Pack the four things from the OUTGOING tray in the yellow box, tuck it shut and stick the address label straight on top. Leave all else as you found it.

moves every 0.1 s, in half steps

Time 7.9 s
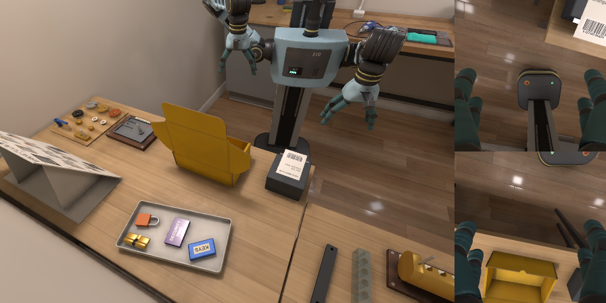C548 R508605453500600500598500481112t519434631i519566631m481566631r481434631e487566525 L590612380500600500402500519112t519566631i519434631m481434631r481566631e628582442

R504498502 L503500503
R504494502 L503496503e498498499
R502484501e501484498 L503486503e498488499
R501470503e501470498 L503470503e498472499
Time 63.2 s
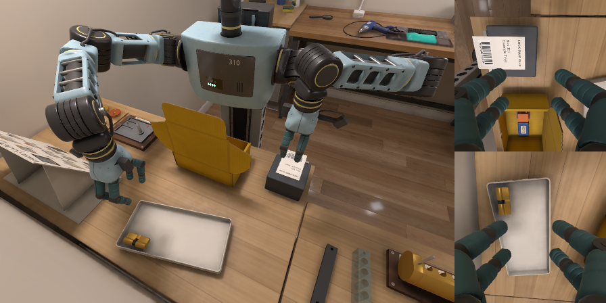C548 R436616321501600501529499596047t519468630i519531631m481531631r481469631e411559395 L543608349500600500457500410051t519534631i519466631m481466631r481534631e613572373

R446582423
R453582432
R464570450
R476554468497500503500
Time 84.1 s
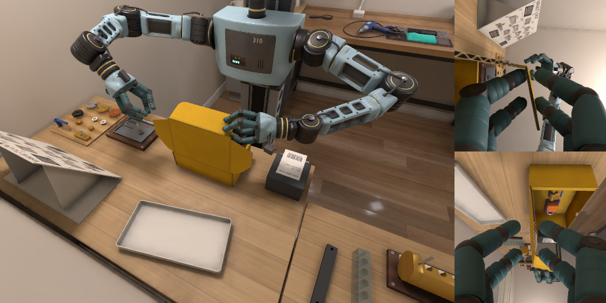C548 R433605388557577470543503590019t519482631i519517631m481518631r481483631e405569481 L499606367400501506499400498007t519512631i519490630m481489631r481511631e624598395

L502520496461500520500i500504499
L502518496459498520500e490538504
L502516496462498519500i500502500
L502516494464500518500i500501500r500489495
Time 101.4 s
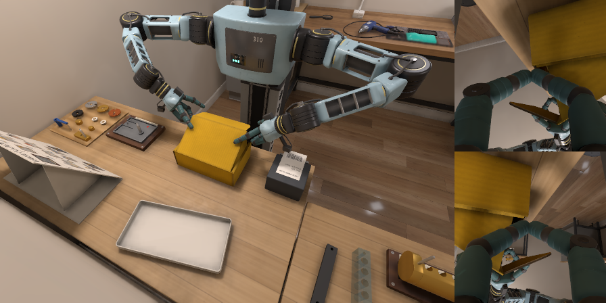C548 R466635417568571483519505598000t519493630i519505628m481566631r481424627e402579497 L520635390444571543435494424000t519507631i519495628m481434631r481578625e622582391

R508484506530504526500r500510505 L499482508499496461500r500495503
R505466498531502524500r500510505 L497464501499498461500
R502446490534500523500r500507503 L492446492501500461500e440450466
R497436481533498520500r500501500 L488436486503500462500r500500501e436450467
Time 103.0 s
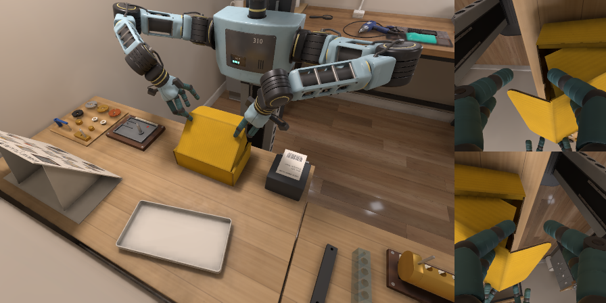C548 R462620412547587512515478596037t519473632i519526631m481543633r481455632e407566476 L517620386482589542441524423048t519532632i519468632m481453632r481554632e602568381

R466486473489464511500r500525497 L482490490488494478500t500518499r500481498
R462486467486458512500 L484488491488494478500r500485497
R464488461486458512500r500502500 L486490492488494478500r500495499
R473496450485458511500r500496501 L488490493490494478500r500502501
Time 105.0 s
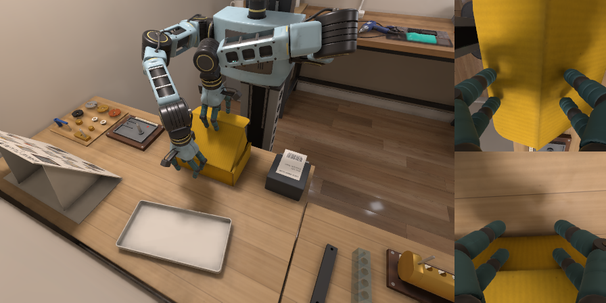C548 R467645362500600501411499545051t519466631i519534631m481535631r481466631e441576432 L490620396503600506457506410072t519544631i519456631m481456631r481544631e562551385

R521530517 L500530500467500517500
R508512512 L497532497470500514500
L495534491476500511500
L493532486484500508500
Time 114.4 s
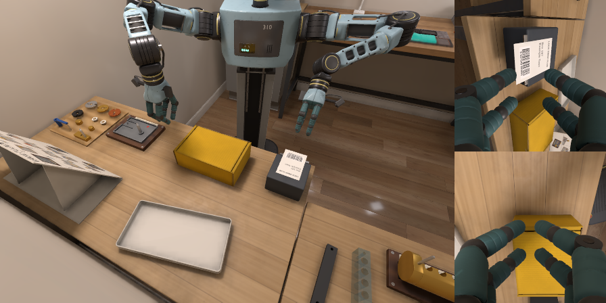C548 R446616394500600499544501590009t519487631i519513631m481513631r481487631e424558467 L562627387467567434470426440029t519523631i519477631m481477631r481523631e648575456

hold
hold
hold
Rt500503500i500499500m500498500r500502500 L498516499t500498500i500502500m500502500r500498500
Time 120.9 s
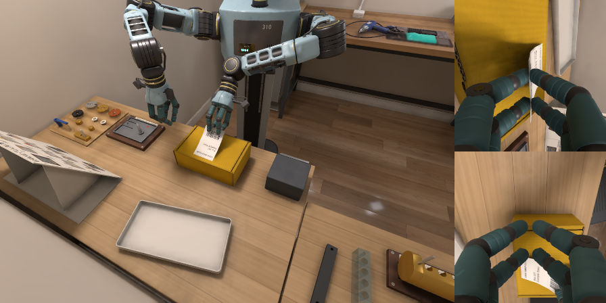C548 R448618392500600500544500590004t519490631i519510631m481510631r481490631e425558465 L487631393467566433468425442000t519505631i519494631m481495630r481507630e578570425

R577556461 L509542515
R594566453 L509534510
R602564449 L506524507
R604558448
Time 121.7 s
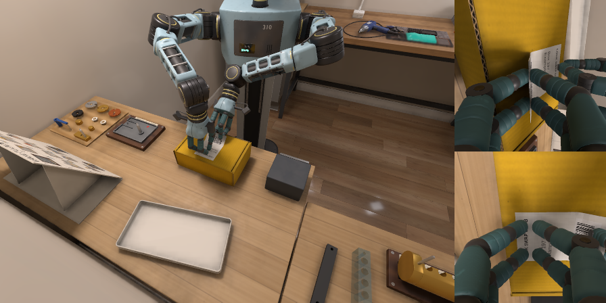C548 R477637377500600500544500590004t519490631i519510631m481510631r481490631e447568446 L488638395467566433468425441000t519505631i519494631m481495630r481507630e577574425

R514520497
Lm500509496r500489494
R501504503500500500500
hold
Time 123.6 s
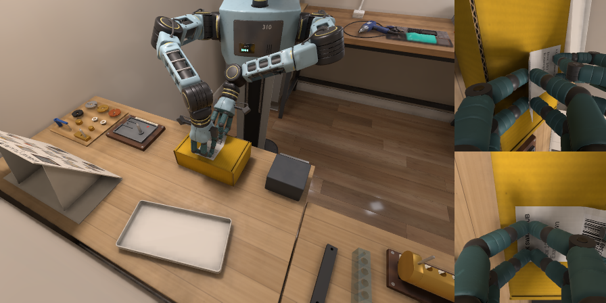C548 R479640376500600500544500590000t519492629i519506629m481506630r481494629e449570445 L488638395468567433470426440000t519506631i519492631m481492631r481508631e577574425

R501502503i500504502 Lt500512500i500490500m500490500r500511500
Rm500503501 Lt500511500i500488500m500488500r500511501
Rt500498501i500502501m500503501r500498501 Li500489499m500492500r500506501
R502500501t500498502r500498502 L502500501i500492499m500497500r500502500
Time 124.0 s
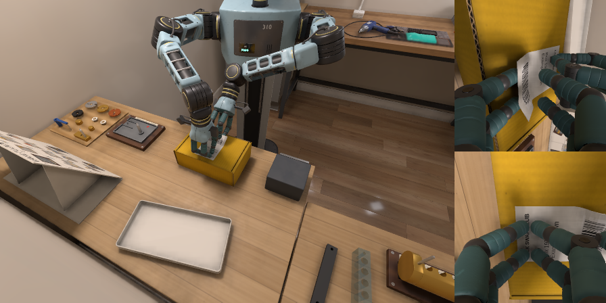C548 R479640376500600500544500590001t519491630i519508630m481508630r481491630e449570445 L488637394468568434470426439020t519517631i519482631m481482631r481517631e578573425

Rt500497502i500503502m500503502
Rr500497502
Ri500501501m500501501 Lr500501500
Rm500501500
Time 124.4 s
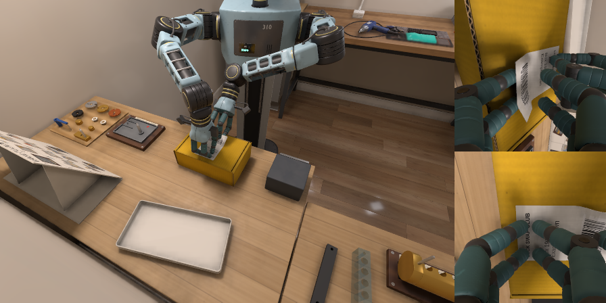C548 R479639376500600500544500590003t519490631i519510631m481510631r481491631e449570445 L488637394468568434470426439022t519518631i519481630m481482631r481517631e578573425

Ri500501500 L503498503
R503506503t500497501 L501496503503500499500
R502508505 L500494500506500496500i500497501
Rm500499500r500497501 L499492497510500496500
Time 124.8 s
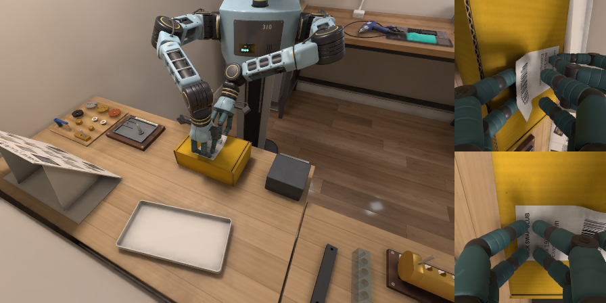C548 R479639376500600500544500590004t519490631i519510631m481511631r481490631e449570445 L488637394468569435470428438023t519518631i519479630m481482631r481518631e577573425

Rt499498501r500497500 L499492497514500493500i500501501
L499494497516500492500i500503500
L500498500522500490500i500504500
L502502501527500487500
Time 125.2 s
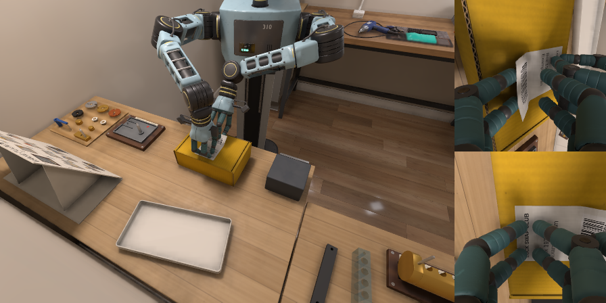C548 R479640376500600500544501590005t518489631i519510631m481510631r481488631e449570445 L488636394472577442466436431022t519518631i519480631m481481631r481518631e577573425

Rr500500501 L502502501532500485500m500501499
Ri500499500 L502502501533500483500
Rt500499500r500501500 L501502503536500482500
R503508503 L504502506535500484500
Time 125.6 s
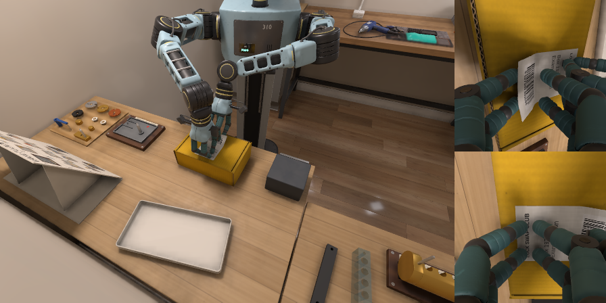C548 R479640376500600499544501590004t518490631i519510631m481510631r481489631e449570445 L488637394481589459461455420020t519518631i519482631m481483631r481518631e573574426

L504500510532500485500
Rm500501500r500501500 L507500514524500489500
L508500516519500491500
Ri500501500r500502500 L509498515511500494500
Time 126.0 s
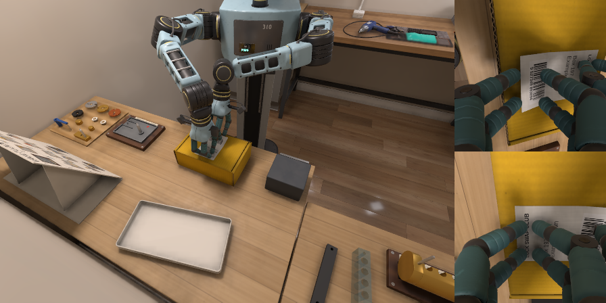C548 R479640376500600499544500590004t518489631i519510631m481510631r481488631e449570445 L489638396488596475458472414020t519518631i519482631m481482631r481518631e570576426

L508498512508500497500
hold
Rr500502500
hold
Rr500503500
hold
Rt501499501
hold
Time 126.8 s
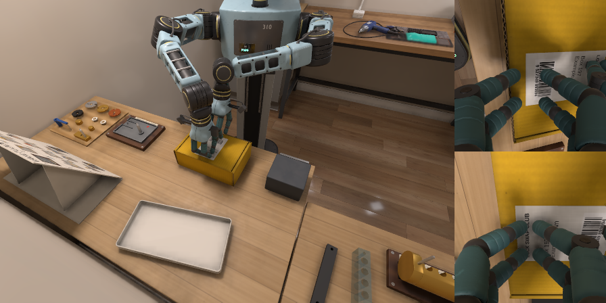C548 R479640376500600499544501590004t518490631i519510631m481510631r481490631e449570445 L490638398489597478458476413020t519518631i519482631m481482631r481518631e570576426

hold
L502500501
Rm500499500
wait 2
L506500507495500502500
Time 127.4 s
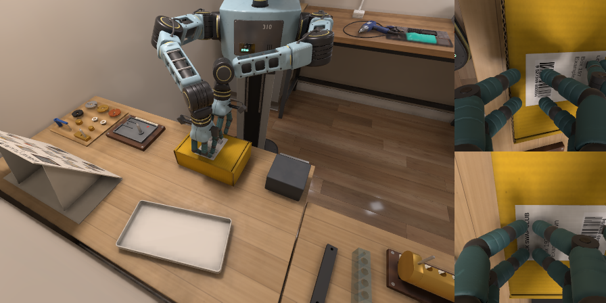C548 R479640376500600499544501590004t519490631i519510631m481510631r481491631e449570445 L490638398489597478458476413020t519518631i519482631m481482631r481518631e570576426

Rt499500500r500500499 L510498513490500504500
L517498527478500510500
Rm500501500r500499499 L521498537470500514500
Rm500501500r500499500 L524504545464500518500
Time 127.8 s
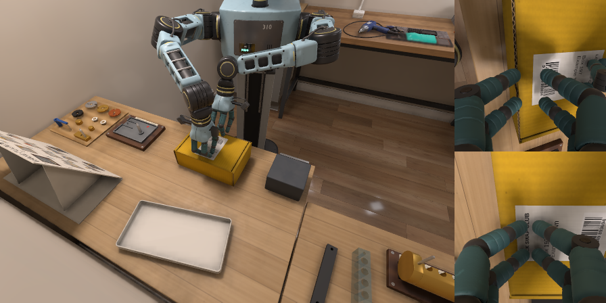C548 R479640376500600500544500590004t519490631i519510631m481509631r481491630e449570445 L492637401484593467459464416020t519518631i519482631m481482631r481518631e576573425

Rr500499501 L526512546463500517500
Rr500499501 L523522542462500519500e522488499
Rt500500501 L520532539462502519500e509496499
L515542530464502519500
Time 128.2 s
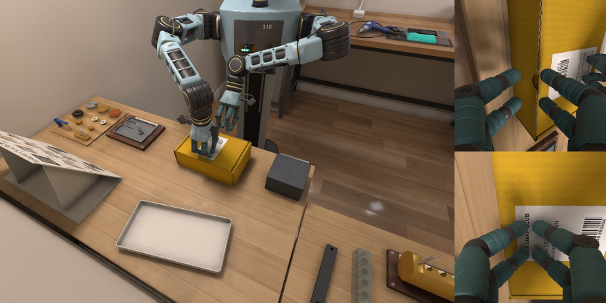C548 R479640376500600500544501590004t518490631i519510631m481510631r481490631e449570445 L496641408474580446465440428020t519518631i519482631m481482631r481518631e581570425

L509550519464500518500
R503506503 L501550507467500517500
R506504507503500497500 L497546497470500515500
R511502515509500495500 L495534491478500510500
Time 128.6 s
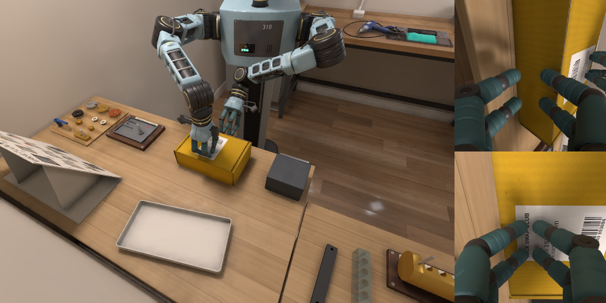C548 R479640376499600500544501590004t519490631i519510631m481510631r481490631e449570445 L497648410467566432471425441020t519518631i519482631m481482631r481518631e577577424

R517500527516500492500 L496520490486500507500
R522502542522500488500t500501500 L498508495
R527502550528500486500
R527504555524500489500
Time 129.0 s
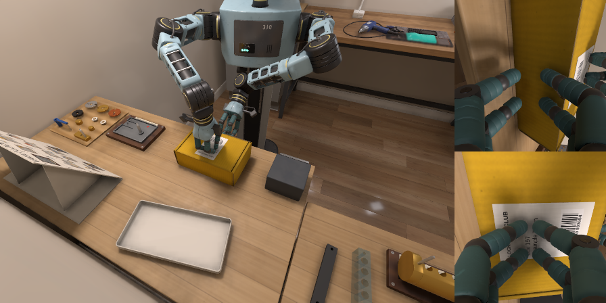C548 R483639382505599511543487589004t519490631i519510631m481510631r481490631e449571445 L496652408465559427474419447020t519518631i519482631m481482631r481518631e576580425

R527506555519500491500 L502500501
R526506557
R524502556506502496500t500499500
R526502557
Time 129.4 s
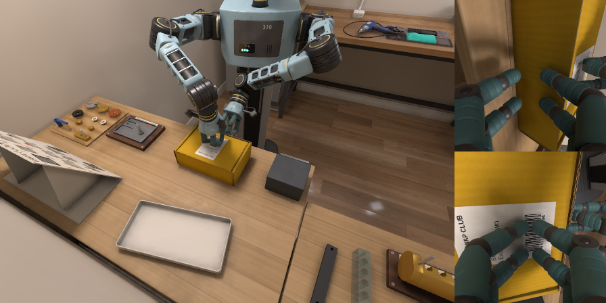C548 R487640390509598519543479588003t519491631i519510631m481510631r481490631e445570446 L496652408465559427474419447020t519518631i519482631m481482631r481518631e576580425

R524504551
R519504538
R510504522
R504504510
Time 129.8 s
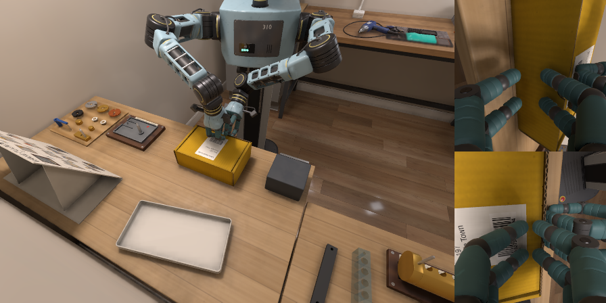C548 R491640398510598519543478588003t519491631i519510631m481510631r481490631e442569448 L496652408465559427474419447020t519518631i519482631m481482631r481518631e576580425

Rt500499500
hold
Rt500498500
hold
R501500503t500492500i500506500m500507500r500492500 L503498503t500506500i500494500m500493501r500506500
R498490504t500477500i500518500m500518500r500477500 L510490508503500499500t500518500i500482500m500481501r500518500
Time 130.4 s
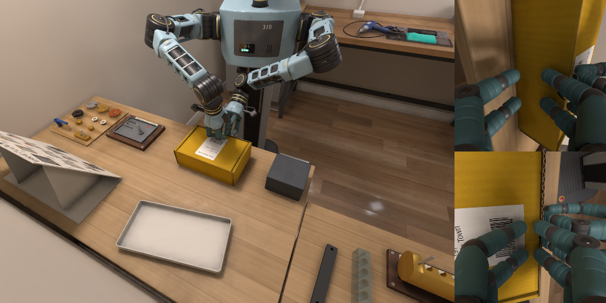C548 R491640398510598520543478587009t519487630i519513631m481513631r481488630e442569448 L496652408465559427474419447026t519521631i519479631m481479631r481521631e576580425

R492474503499500502500t500467499i500527500m500527500r500463498 L522478514508500497500t500519500i500481500m500481500r500519500e518474499
R475456509495500502500t500466498r500464497 L542458509513500495500t500515500
R453442515490498504500t500484499m500515500r500485499 L559438499516500492500t500511500
R429436520484500508500t500500501i500507500r500500501 L573422481519500491500t500504500m500497500r500504500
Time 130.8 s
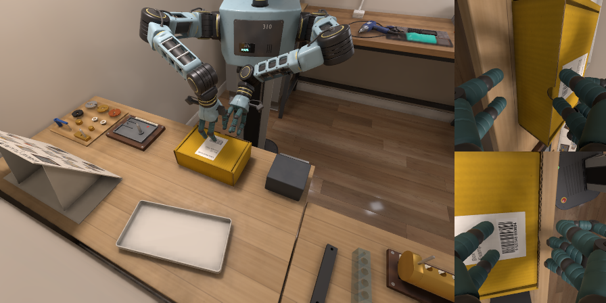C548 R485632399508598516543482588066t519454629i519536631m481535631r481455629e438565451 L504644409467566432471425441061t519540631i519463631m481463631r481536631e583573424

R411440526483500510500t500508502i500503500r500507502 L580414464522500490500t500500499
R404444527480500511500i500501500m500502500 L581414456522500490500t500498500e612432528
R407450524480500511500e443476569 L577416456522500490500
R426460521485500509500 L560430465516500492500
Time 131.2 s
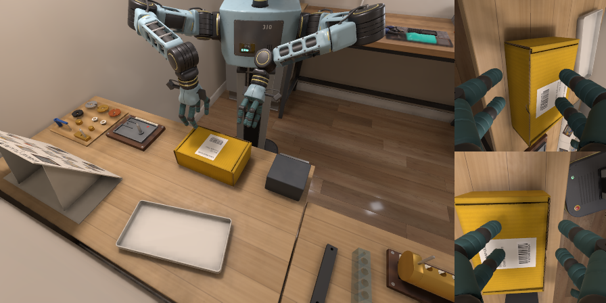C548 R468623403502600503544496590060t519461631i519538631m481538631r481462631e426560464 L518630402471576442466435432060t519539631i519462631m481462631r481538631e602561428

R448470515491500507500 L543448475511500494500
R473484508 L525472487
R488492504 L511488494503500499500
R497498501499500502500
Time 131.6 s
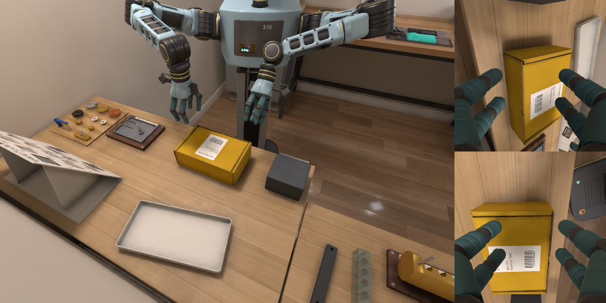C548 R463620405500600500544500590060t519462631i519538631m481538631r481462631e422558469 L522625399473579445465438429060t519538631i519462631m481462631r481538631e609558431

hold
hold
hold
hold
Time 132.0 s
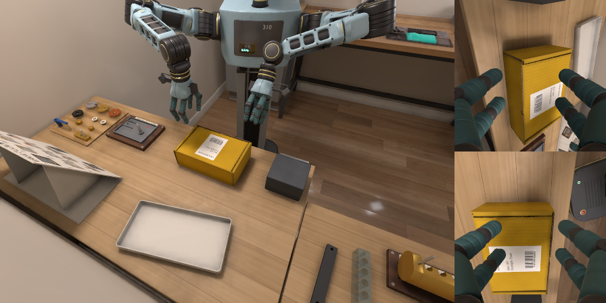C548 R463620404500600500544500590060t519462631i519538631m481538631r481462631e422558469 L522625399473579445465438429060t519538631i519462631m481462631r481538631e610558431

L502500501
hold
hold
hold
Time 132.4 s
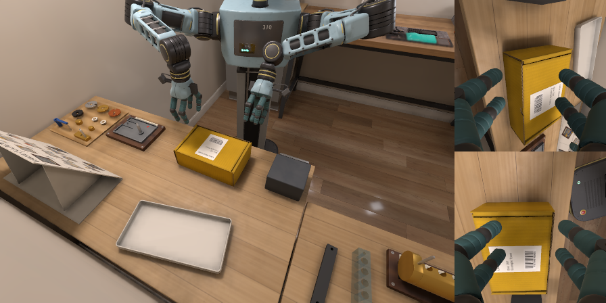C548 R463620404500600500544500590060t519462631i519538631m481538631r481462631e422558469 L522625399473579445465438429060t519538631i519462631m481462631r481538631e610558431

hold
hold
hold
hold
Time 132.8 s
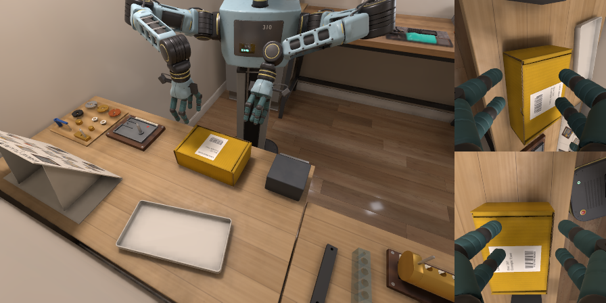C548 R463620404500600500544500590060t519462631i519538631m481538631r481462631e422558469 L522625399473579445465438429060t519538631i519462631m481462631r481538631e610558431

done
